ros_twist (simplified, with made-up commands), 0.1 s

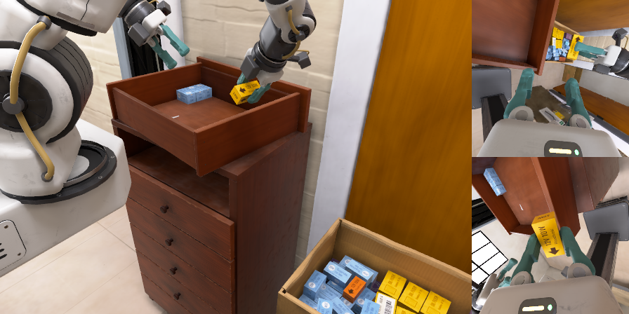R 486 -147 1114, 16 58 -80, -20 -78 -60, 30. L 421 5 1174, 31 -59 -75, -11 -80 58, 50. Camera -67 -557 1350, 67 54 -51, 63 -78 0

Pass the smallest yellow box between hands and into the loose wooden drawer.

right_twist: {linear: {x: -0.027, y: 0.179, z: 0.080}, angular: {x: 0.33, y: -0.06, z: -0.08}}
right_gripper: {position: 0.025}
left_twist: {linear: {x: 0.042, y: -0.076, z: 0.005}, angular: {x: -0.38, y: -0.03, z: -0.08}}
left_gripper: {position: 0.050}
